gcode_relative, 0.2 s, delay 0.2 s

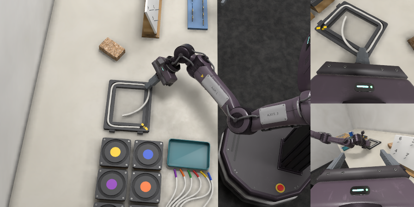R 505 -248 221, 30 94 -15, 93 -32 -17, 110. L 658 106 30, 54 46 -70, 64 -77 -1, 0. Camera 477 867 1467, 8 -43 -90, -97 -26 3

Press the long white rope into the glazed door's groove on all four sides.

T1 G91 G1 X-1.0 Y1.2 Z0.8
T2 G91 G1 X-4.9 Y15.1 Z-3.9 A0.4 B-0.4 C-4.1 S0.2
